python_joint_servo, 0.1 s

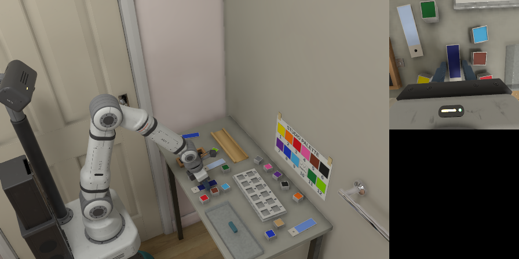R joints 10 12 130 4 21 -9, 498 -72 815, 29 -3 -96, -9 -100 0, 40. Torso joints 346. Base. Camera -29 -1069 2022, 35 70 -63, 87 -50 -7
arm.servo_j([0.175, 0.216, 2.269, 0.074, 0.359, -0.153])
arm.gripper.move(0.040)
torso.move(0.346)
base.move(0.000, 0.000, 0.000)

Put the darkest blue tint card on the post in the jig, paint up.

arm.servo_j([0.176, 0.217, 2.269, 0.074, 0.359, -0.153])
arm.gripper.move(0.031)
